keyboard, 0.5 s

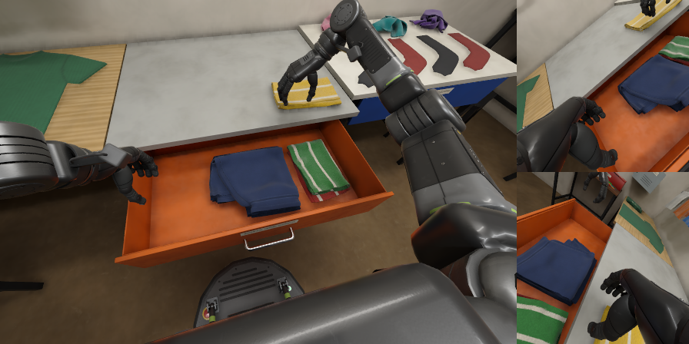R 138 393 520, 7 100 -1, -99 6 -16, 62, tips 15 8 124, 21 85 125, 4 85 125, -13 86 122, -28 88 109. L -242 388 198, 13 98 -14, 5 -15 -99, 61, tips 15 -9 124, 21 -85 125, 4 -85 125, -12 -85 121, -28 -87 109. Base. Head -14 52. Camera 651, 3 85 52, 100 -3 0

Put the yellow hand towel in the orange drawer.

R> r1 s2 x1 L> s1 x1 B 52 0 -0.1
